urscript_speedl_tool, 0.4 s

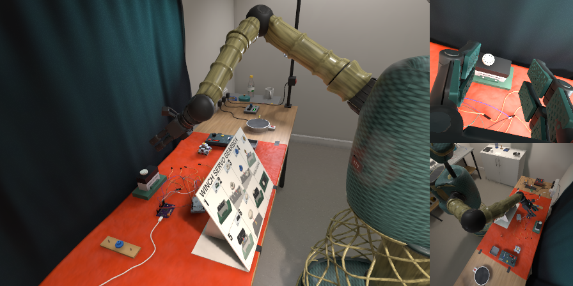R -222 436 801, -71 64 30, 38 -1 92, 59. Base. Camera 701, -2 50 87, 100 5 0

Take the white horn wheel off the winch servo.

speedl(in_tool([0.014, -0.028, 0.241, 0.01, -0.12, -0.01]), a=5)
rq_move(120)
set_base([0.000, 0.000, 0.000])
